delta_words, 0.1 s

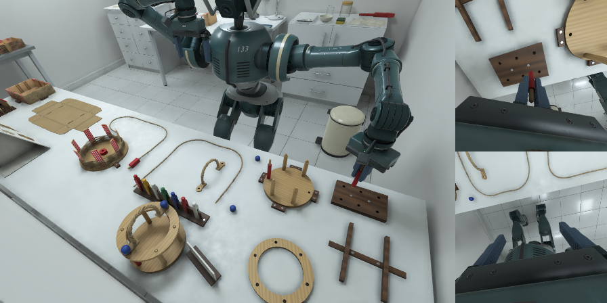R -148 303 840, 0 100 0, -88 0 47, 110. L 350 528 421, 0 100 0, -53 0 85, 12. Base. Camera 1407, -5 69 72, 100 7 0

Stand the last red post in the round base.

L left 49 up 4 away 2 tipaway 0 close 12 B500500500
